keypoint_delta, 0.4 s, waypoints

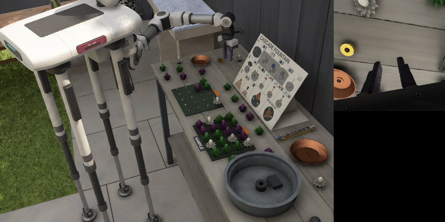R 231 1062 1855, 0 100 -1, 61 0 -79, 30. Base. Camera 1959, -6 60 80, 99 10 0

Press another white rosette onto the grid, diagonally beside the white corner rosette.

R562506567503499502500499500
